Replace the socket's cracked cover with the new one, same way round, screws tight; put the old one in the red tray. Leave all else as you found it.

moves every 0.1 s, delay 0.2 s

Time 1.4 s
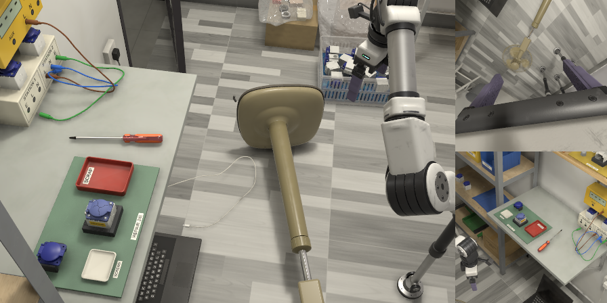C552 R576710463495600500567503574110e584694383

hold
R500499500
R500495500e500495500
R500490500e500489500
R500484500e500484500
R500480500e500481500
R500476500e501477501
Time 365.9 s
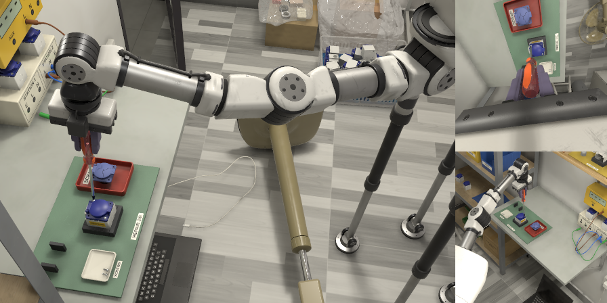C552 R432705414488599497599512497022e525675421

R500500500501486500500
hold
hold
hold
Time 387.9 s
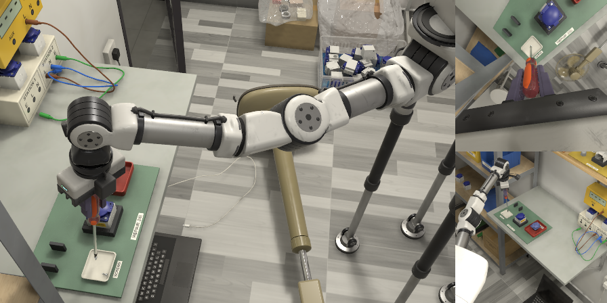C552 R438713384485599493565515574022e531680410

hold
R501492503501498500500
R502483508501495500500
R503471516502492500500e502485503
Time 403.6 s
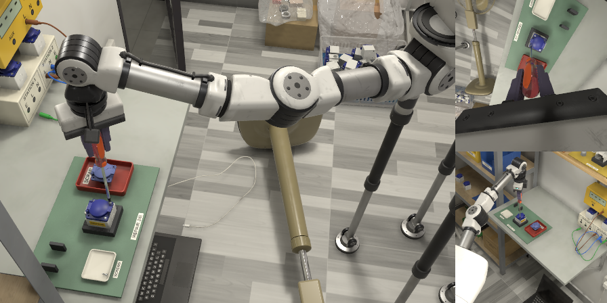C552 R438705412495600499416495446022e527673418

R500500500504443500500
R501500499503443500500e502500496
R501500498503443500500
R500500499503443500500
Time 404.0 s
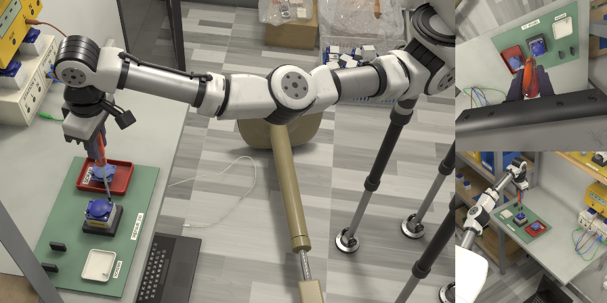C552 R437705412495600499492499400022e526674419

R500500499504443500500
R501500499504443500500
R502500499503443500500
R501500499503443500500e501500497
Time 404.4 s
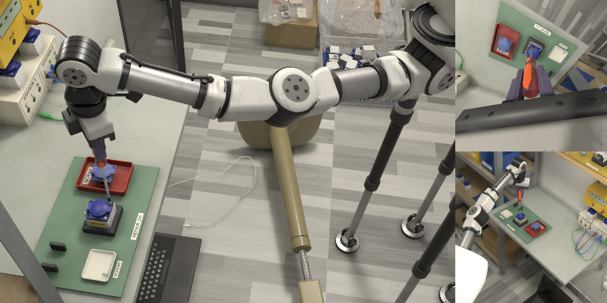C552 R437705411495600499567503426022e526675419

R501499500504443500500
R501499500504443500500
R501500501503447500500
R501500501502465500500
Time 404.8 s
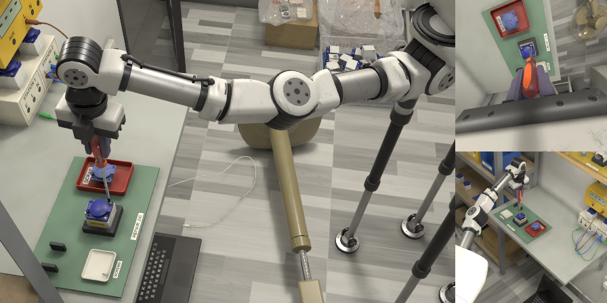C552 R438705411495600499599505487022e527675418

hold
hold
R500500500500500500500
hold
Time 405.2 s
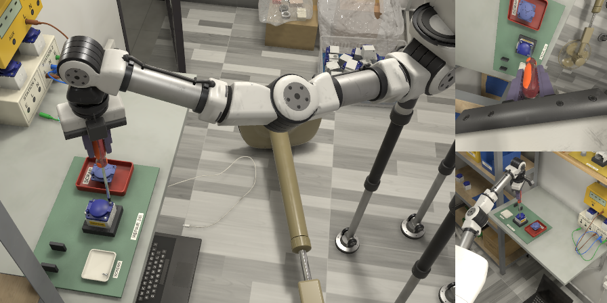C552 R438705411495600499593505537022e527677417

hold
R500500500
R500502500
R500504500
R500506500
R499507500
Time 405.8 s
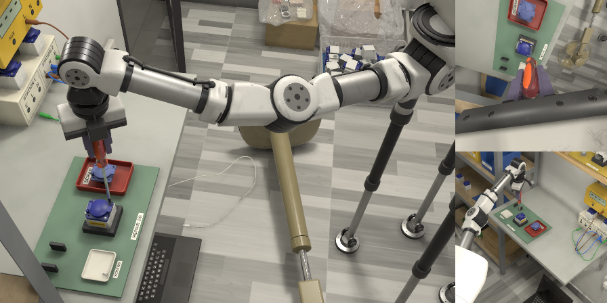C552 R438706411495600499593505538022e527677417

R499509500500503500500
R498509499499522499500
R498509499498543499500
R498509500497555499500e501498499
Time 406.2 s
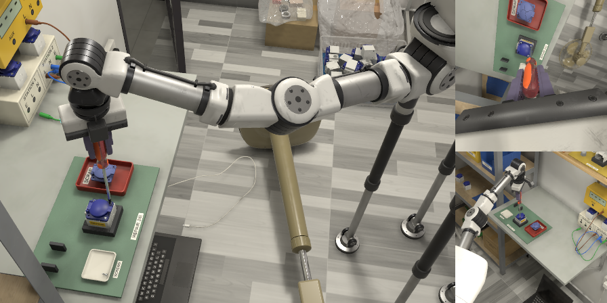C552 R438706412494600498594506534022e527678417

R498509500496558500500
R498509500497559499500
R498509500497559499500
R498509501497558499500
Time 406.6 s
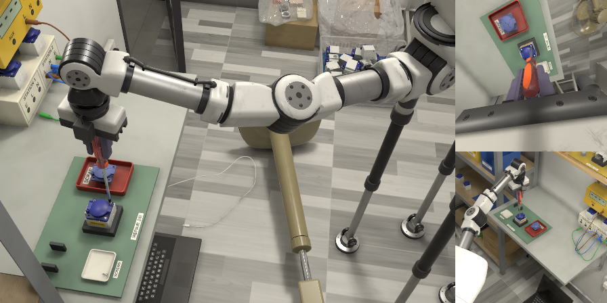C552 R438706411494600498592505460022e527677417

R499509501497558499500
R499509501497559499500e501502499
R499509500497559499500e502500498
R499509500497558499500e502501498
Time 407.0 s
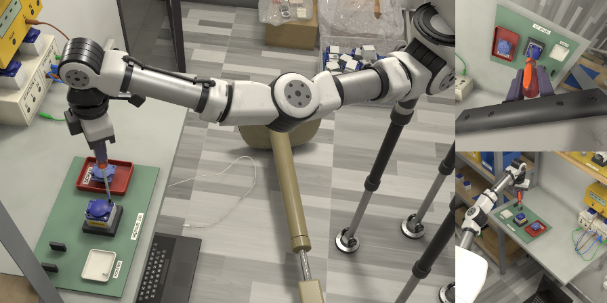C552 R438706412494600498524500403022e527676417

R499509500497558499500e501502499
R499509500497559499500e502503499
R500510500496559499500e500503497
R500509500496558499500e501503497
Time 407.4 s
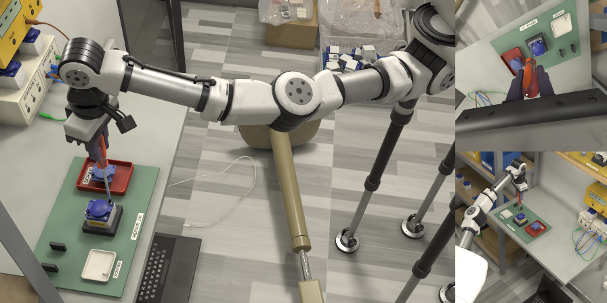C552 R438706412494600499455496411022e527675417

R499509499497558499500e502503499
R499509499497558499500e501501499
R499509499496559499500
R499509500496559499500
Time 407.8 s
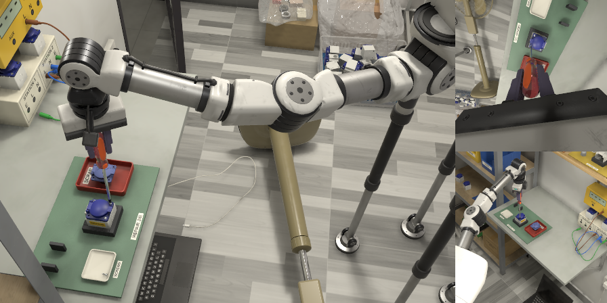C552 R438706412495600499402495481022e528674416

R499509499496559499500
R499509499496558500500
R499509499497558500500
R498509499496558500500
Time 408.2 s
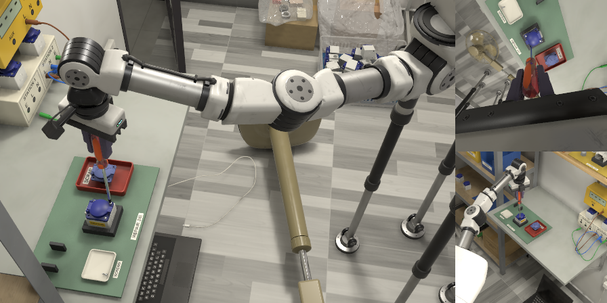C552 R438706412495600499414497551022e528674417

R498509499496555500500e500501497
R498509499498536500500e501500497
R498509499500516500500
R497509499500504500500
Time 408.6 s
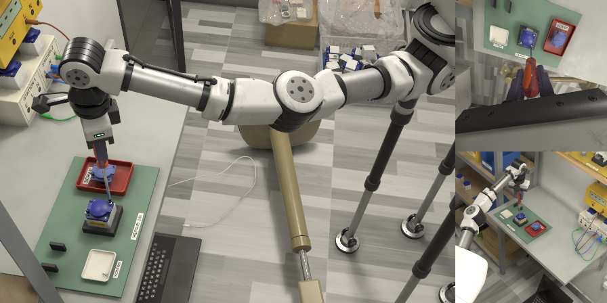C552 R439707412495600498473500596022e528674416

hold
hold
R498505500
R498501500
